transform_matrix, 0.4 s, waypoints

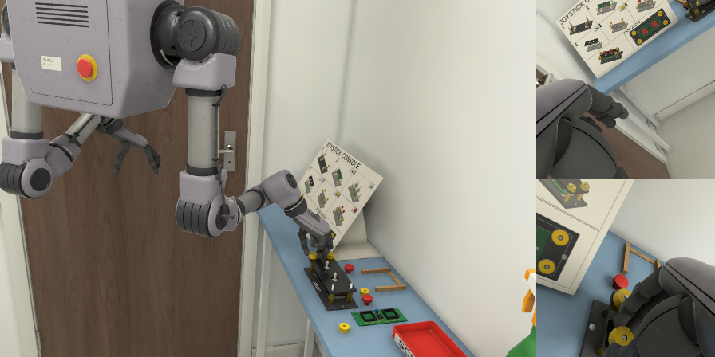R 380 -371 866, -1 1 -100, 36 -93 -1, 17, tips 16 31 124, 22 62 125, 5 64 125, -11 40 63, -27 37 57. L 320 190 1019, 0 0 -100, -70 72 0, 96, tips 15 12 123, 26 -105 124, 5 -106 125, -16 -106 122, -40 -102 103. Base. Camera -721 -684 1484, 87 37 -34, 41 -91 6
right matrix: 0.932 0.361 -0.013 0.380 0.361 -0.932 0.005 -0.371 -0.011 -0.010 -1.000 0.866; gripper: 0.017; thumb: 0.016 0.031 0.124; index: 0.022 0.062 0.125; middle: 0.005 0.064 0.125; ring: -0.011 0.040 0.063; little: -0.027 0.037 0.057
left matrix: -0.717 -0.697 -0.001 0.320 -0.697 0.717 -0.005 0.190 0.004 -0.002 -1.000 1.019; gripper: 0.096; thumb: 0.015 0.012 0.123; index: 0.026 -0.105 0.124; middle: 0.005 -0.106 0.125; ring: -0.016 -0.106 0.122; little: -0.040 -0.102 0.103
base: 0.000 0.000 0.000

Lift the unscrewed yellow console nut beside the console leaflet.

right matrix: 0.261 0.965 -0.010 0.377 0.965 -0.261 0.000 -0.371 -0.003 -0.010 -1.000 0.866; gripper: 0.002; thumb: 0.016 0.048 0.118; index: 0.021 0.053 0.123; middle: 0.005 0.054 0.122; ring: -0.011 0.040 0.059; little: -0.027 0.037 0.054
left matrix: -0.717 -0.697 0.000 0.320 -0.697 0.717 -0.004 0.190 0.003 -0.003 -1.000 1.019
